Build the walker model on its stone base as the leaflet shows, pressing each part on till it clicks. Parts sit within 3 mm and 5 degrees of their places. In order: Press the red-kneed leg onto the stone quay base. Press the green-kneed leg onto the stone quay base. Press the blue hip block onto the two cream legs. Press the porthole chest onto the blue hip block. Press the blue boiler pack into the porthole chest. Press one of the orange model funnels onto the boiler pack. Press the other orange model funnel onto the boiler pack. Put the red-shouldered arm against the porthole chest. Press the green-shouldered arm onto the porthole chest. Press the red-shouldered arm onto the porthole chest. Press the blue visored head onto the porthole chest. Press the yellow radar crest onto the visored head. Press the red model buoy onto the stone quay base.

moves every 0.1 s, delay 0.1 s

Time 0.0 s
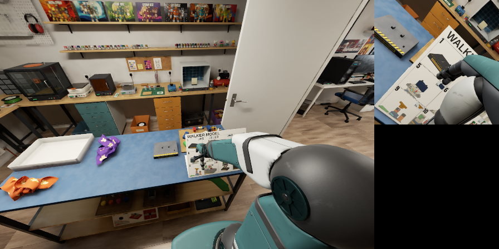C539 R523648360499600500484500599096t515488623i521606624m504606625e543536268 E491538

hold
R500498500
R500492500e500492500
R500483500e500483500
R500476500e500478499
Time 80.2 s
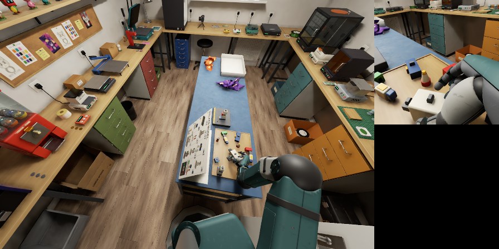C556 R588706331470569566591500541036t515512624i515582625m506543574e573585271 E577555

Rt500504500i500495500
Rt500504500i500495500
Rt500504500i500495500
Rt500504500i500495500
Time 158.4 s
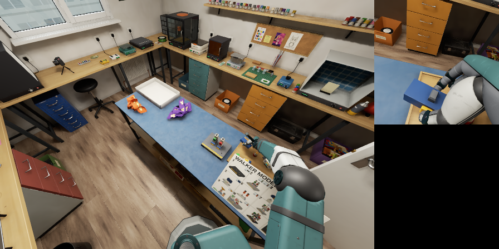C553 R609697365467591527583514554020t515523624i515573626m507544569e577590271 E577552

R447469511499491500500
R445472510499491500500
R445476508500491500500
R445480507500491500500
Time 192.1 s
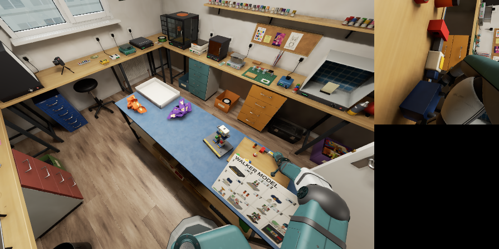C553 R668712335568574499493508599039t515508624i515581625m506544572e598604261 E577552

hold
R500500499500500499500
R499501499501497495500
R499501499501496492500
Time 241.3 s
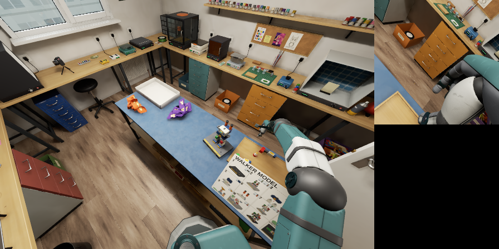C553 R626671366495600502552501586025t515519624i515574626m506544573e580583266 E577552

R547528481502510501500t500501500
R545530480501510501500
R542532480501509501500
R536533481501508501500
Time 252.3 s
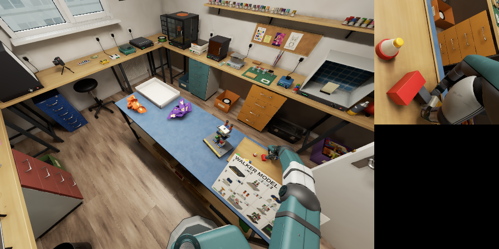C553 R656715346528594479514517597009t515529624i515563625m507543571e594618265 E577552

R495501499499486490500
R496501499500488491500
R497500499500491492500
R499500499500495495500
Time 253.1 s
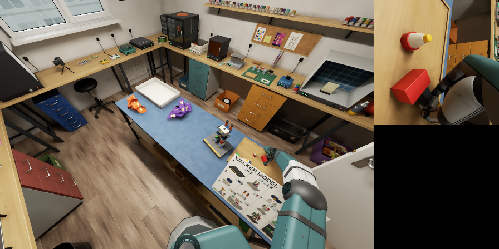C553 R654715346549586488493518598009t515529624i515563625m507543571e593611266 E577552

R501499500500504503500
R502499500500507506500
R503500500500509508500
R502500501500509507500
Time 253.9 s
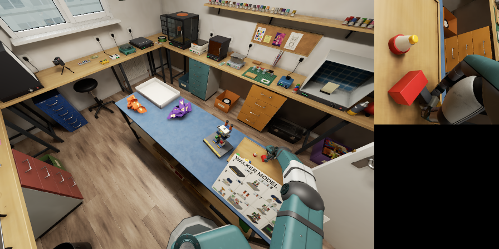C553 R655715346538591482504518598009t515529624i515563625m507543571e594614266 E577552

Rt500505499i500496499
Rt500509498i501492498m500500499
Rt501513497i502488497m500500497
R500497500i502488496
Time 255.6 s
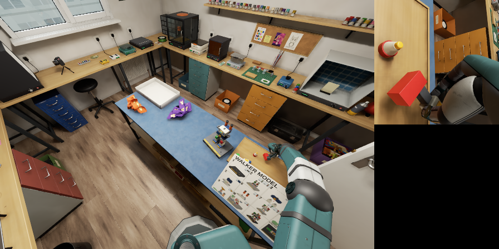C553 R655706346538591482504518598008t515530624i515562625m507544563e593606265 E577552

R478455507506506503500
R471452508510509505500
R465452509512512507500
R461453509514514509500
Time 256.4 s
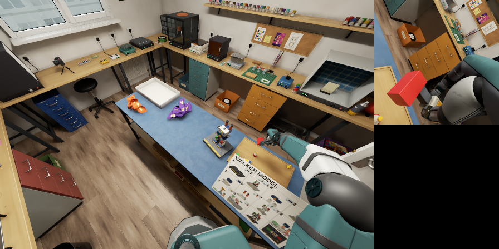C553 R629670353519598503531491595008t515530624i515562625m507544563e578570259 E577552

R455460503518514515500
R454463502519514517500
R455465501519514519500t503512497
R457468499519513519500
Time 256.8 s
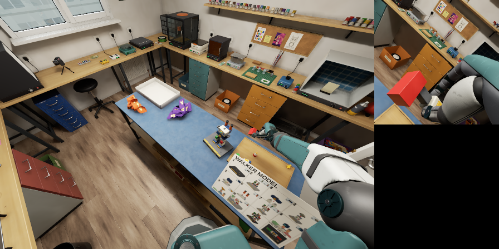C553 R610653355501596528553476581008t515530624i515562625m507544563e569556251 E577552

R459470498519511520500
R461473497519511521500
R463475497518510522500
R467479496518509523500
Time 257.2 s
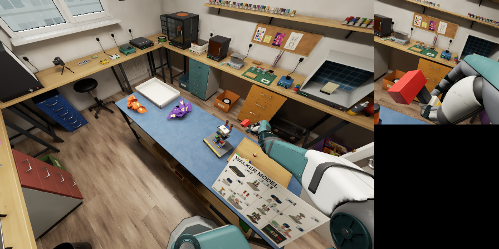C553 R593640355482582554573474563008t516530625i515562625m507544563e561548244 E577552

R470482496518508523500
R474485496517507523500
R478488496515506522500
R484493497513505519500t501513497
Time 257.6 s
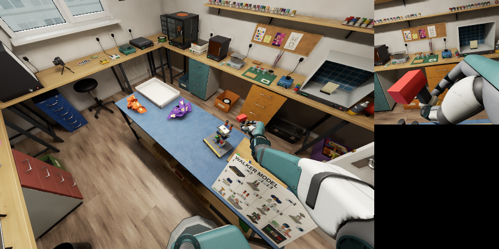C553 R580631354467557575587487548008t516530625i515562625m507544563e556545240 E577552

R490496498511504516500
R495499499507503510500
hold
hold
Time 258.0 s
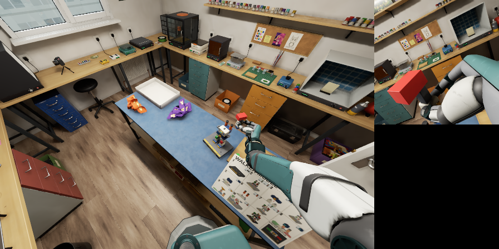C553 R575628353462536585591500541008t516530625i515562625m507544563e555545241 E577552

hold
R501500500 B500500498
B499500492
B497500481
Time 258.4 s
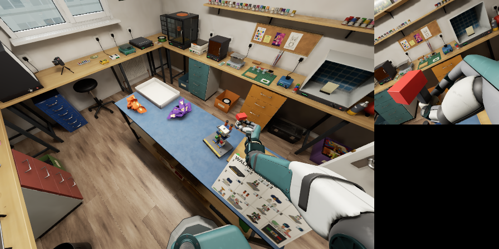C553 R575628353462536585591500541008t516530625i515562625m507544563e555545241 E577552

B495500469
R500499499 B494500459
R501499499t500512496 B493500451
B492500442
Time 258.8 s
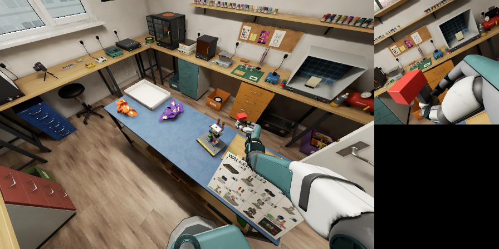C553 R575628353462536585591500541008t516530625i515562625m507544563e555545241 E577552

B490501435
B489501428
R501500499 B489501424
B488501420
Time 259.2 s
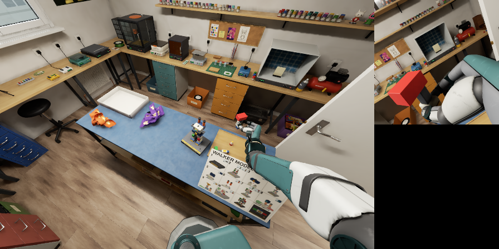C553 R575628353462536585591500541008t515530624i515562625m507544563e555545242 E577552

B488501418
B488501417
B488501417
B488501419
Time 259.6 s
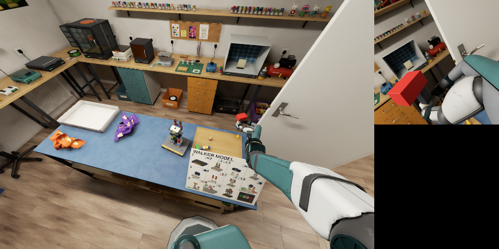C553 R576628353462536585591500541008t515530624i515562625m507544563e555545242 E577552

B488501421
B489501426
B490501432
B491501439
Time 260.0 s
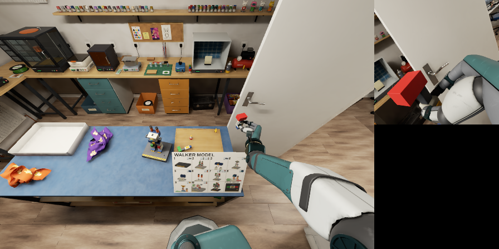C553 R576628353462536585591500541008t515530624i515562625m507544563e555545242 E577552

R500500500 B492501446
B494500455
B495500465
R500500500 B496500475
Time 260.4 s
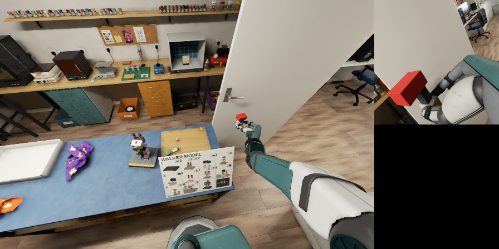C553 R576628353462536585591500541008t515530624i515562625m507544563e555545241 E577552

R499499500 B498500485
R498499500
Rt503512497
hold
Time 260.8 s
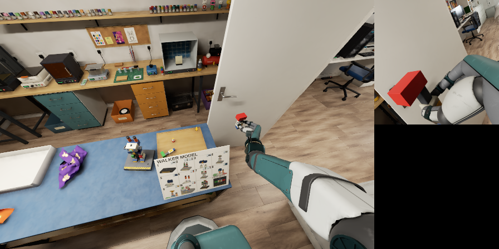C553 R575628353462536585591500541008t515530624i515562625m507544563e555545241 E577552

hold
hold
B498500500
B494500499
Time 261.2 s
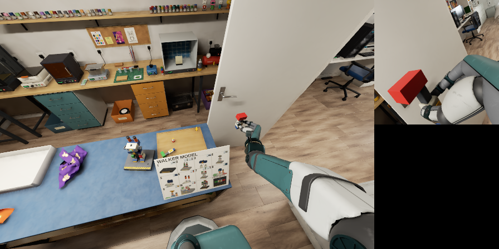C553 R575628353462536585591500541008t516530624i515562625m507544563e555545241 E577552

B488500499
B482500499
B476500500
B470500499
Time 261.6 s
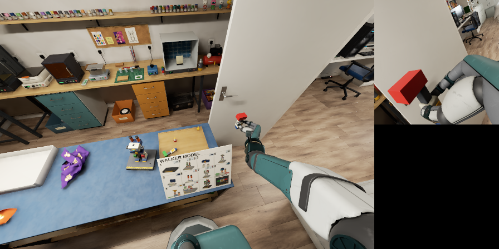C553 R575628353462536585591500541008t516530624i515562625m507544563e556545241 E577552

B465500499
B460500499
B456500498
B451500498
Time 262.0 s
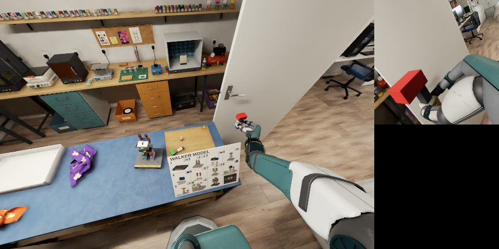C553 R575628353462536585591500541008t516530624i515562625m507544563e557545241 E577552

Rt501512497 B447500497
B443500497
B439500496
B435500496
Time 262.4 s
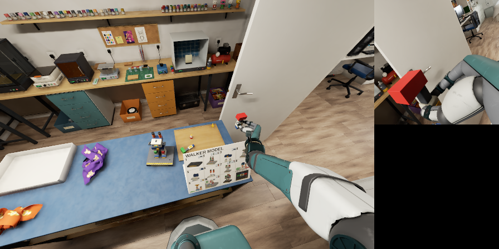C553 R575628353462536585591500541008t516530624i515562625m507544563e558545241 E577552

B432500496
B429500496
B428500496
B426500496
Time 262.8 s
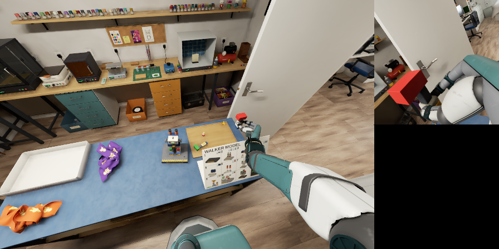C553 R575628353462536585591500541008t516530624i515562625m507544563e559545242 E577552

B424500496
B423501495
B422501495
B423500497
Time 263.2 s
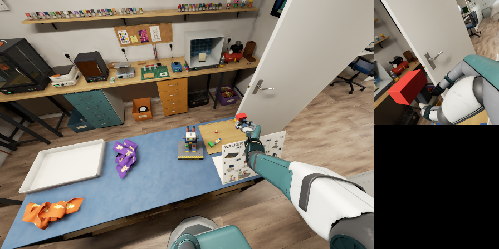C553 R575628353462536585591500541008t516530624i515562625m507544563e559545242 E577552

B423500498
B423500496
B424500495
B426500496
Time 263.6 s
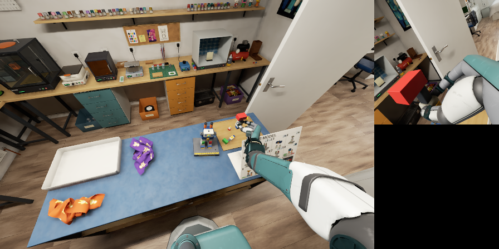C553 R575628353462536585591500541008t516530624i515562625m507544563e559545242 E577552

B428500496
B430500496
B434501496
B437501496
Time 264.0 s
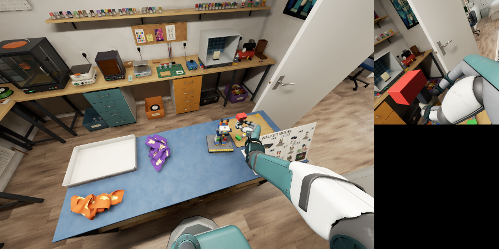C553 R575628353462536585591500541008t516530624i515562625m507544563e559545242 E577552

B440500498
B444500499
B447500498
B452500497
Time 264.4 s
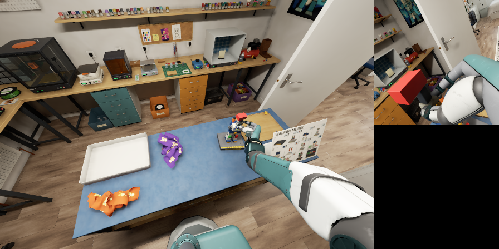C553 R575628353462536585591500541008t516530624i515562625m507544563e558545241 E577552

B457500498
B462500498
B467500498
Rt500512497 B473500498
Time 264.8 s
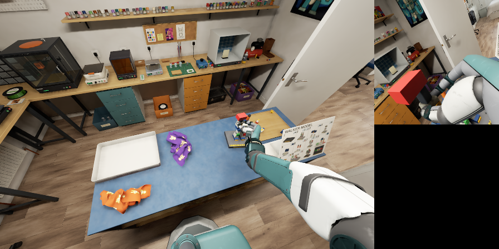C553 R575628353462536585591500541008t516530624i515562625m507544563e557545241 E577552

B478500498
B484500499
B489500499
hold
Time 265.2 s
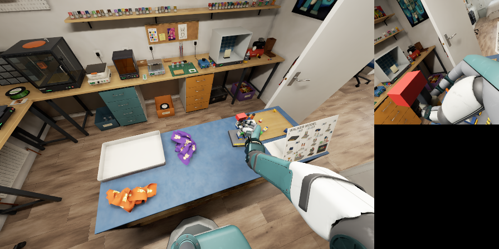C553 R575628353462536585591500541008t515530624i515562625m507544563e556545241 E577552

hold
hold
hold
hold
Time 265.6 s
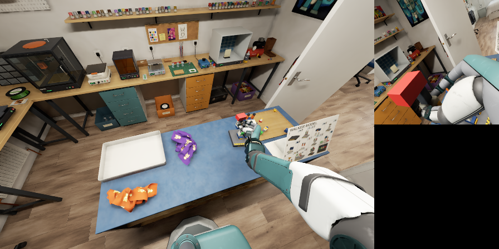C553 R575628353462536585591500541008t515530624i515562625m507544563e555545241 E577552

hold
hold
R509498504500501500500
R518497508500503500500
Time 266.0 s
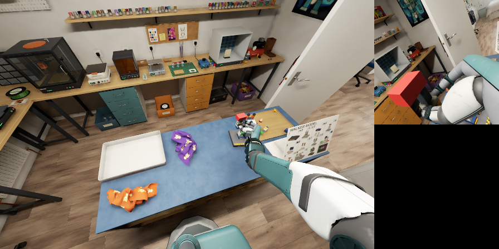C553 R575628353462536585591500541008t515530624i515562625m507544563e555545241 E577552

R530506513500504500500
R539518515499506500500
R545528516499506500500
R547532515500507500500
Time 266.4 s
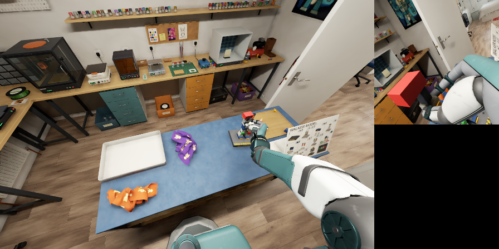C553 R588632359467537587594501535008t515530624i515562625m507544563e559549246 E577552

R548535513500507501500t503512497
R548536511500507501500
R547538509500506500500
R547540507500506500500
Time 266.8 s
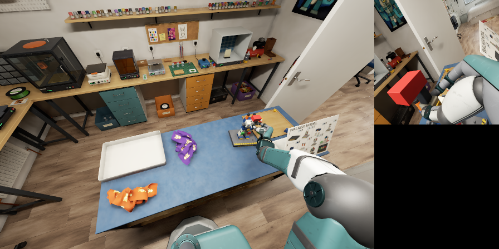C553 R607647365475537590596502526008t516530625i515562625m507544563e569561256 E577552

R544542506500506500500
R541542505500505500500
R535541503500504500500
R527536501500503500500
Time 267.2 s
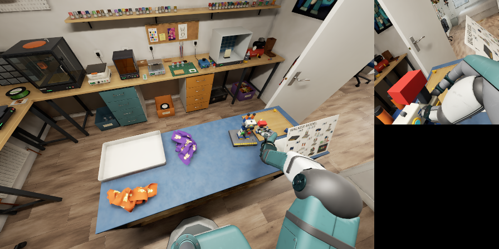C553 R624664369482537591598502519008t516530625i515562625m507544563e578577264 E577552

R516523499500502500500
hold
R502500499
hold
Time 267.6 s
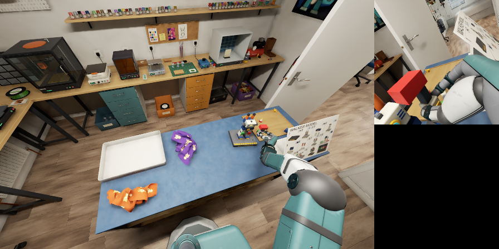C553 R629672369484537591599502517008t516530625i515562625m507544563e583587266 E577552

R502500500
R506504505500500499500
R511508512500500498500
R515513519500500497500
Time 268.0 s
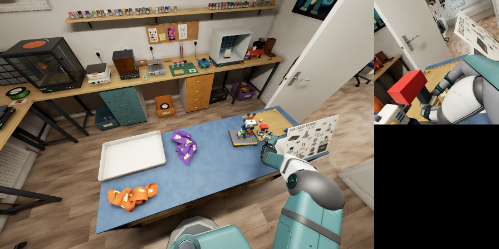C553 R631673371484537591599501517008t516530625i515562625m507544563e583588267 E577552

R516515524
R512514525500499498500
R506512525
R501508521500499499500t501512497
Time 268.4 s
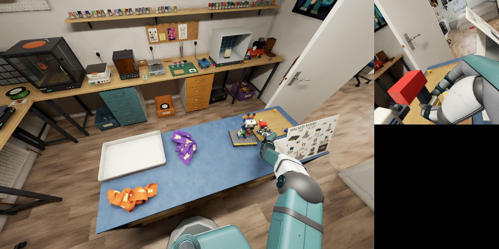C553 R636679381484538591598498518008t516530625i515562625m507544563e585601270 E577552

R498504517500499500500
R498501509
hold
hold
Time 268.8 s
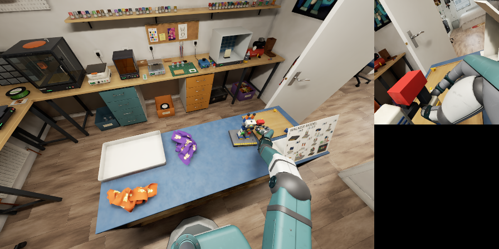C553 R636681387483538591598498519008t516530625i515562625m507544563e584610271 E577552

R501500500
hold
R500500500
hold
R498500502501500500500
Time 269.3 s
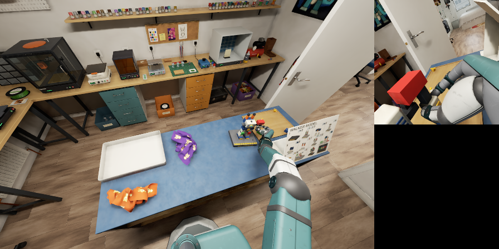C553 R636681387483538591598498519008t516530625i515562625m507544563e584610272 E577552

R497501504
R497502505500500501500
R498501505500500501500
R498501503
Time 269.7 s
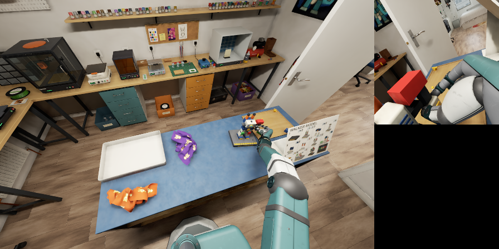C553 R635682388482537591598499520008t516530625i515562625m507544563e584611272 E577552

hold
R500500500
R500501500
R500502500
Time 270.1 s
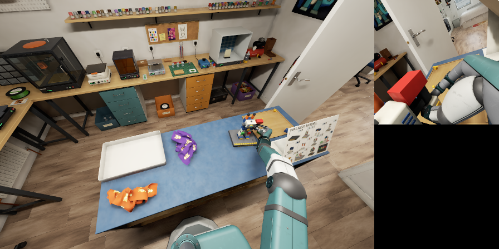C553 R634682389482537591598499520008t516530625i515562625m507544563e583613272 E577552

R500503500
R500503499
R500504499
R500502500500500500500
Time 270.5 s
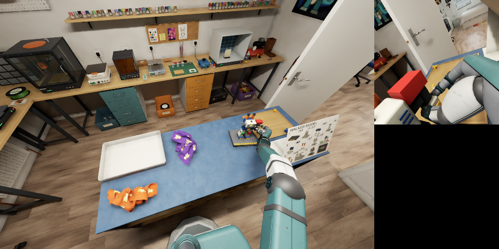C553 R634683389482537591598499520008t516530625i515562625m507544563e583614272 E577552

R500501500
hold
hold
Rt500509498i501491498
R501500500500500499500t500503499i500497499
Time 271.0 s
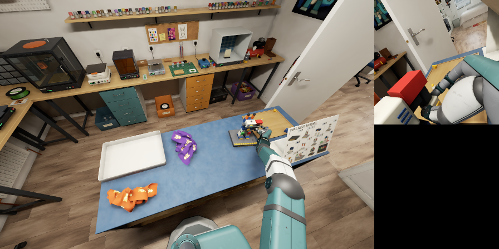C553 R634684389482537591598499520008t516530625i515562625m507544563e583614272 E577552

Rt500499500i500501500
Rt500497500i500503500
Rt501495500i500505500
hold
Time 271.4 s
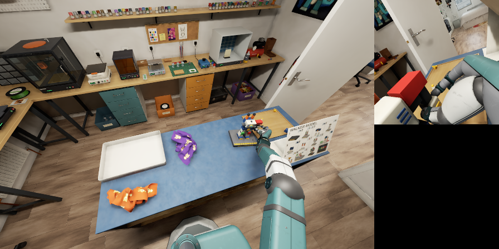C553 R635684389482537591598498520012t515528625i515565625m507544563e583615272 E577552

Ri500502500m500500501
Rt500498500m500500502
R500498498
R500492491
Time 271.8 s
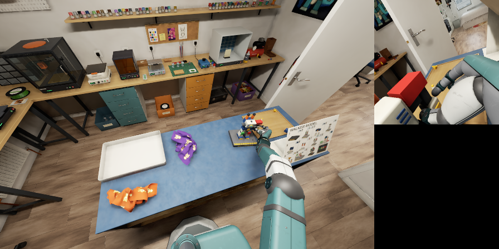C553 R635684389482537591598498520016t516526624i515568625m507544564e583615272 E577552

R501485481499501500500t500498500
R498476472498501499500m500499502
R494471466495500498500t500498500i500503500m500499505
R490467461492499496500m500500506
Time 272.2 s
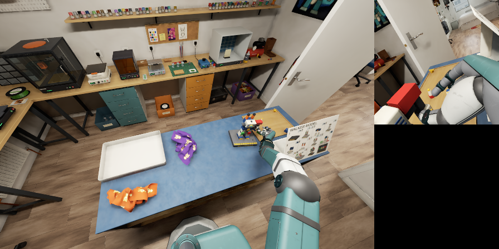C553 R635677380484539591598497519017t516524624i515568625m507544566e584603270 E577552

R487465458490498495500i500503500m500500503
R484465457488497494500m499500502
R482467457487496494500m499500502
R480468456486495494500
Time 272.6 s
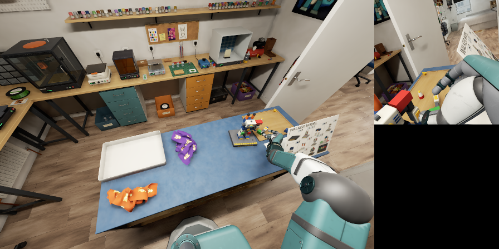C553 R630663362485553584597493522020t515523624i515571625m506543571e582577262 E577552

R479469456485494493500m500500502
R478470456484494493500m500500502
R478471457484493494500m500500502
R477471457483492494500
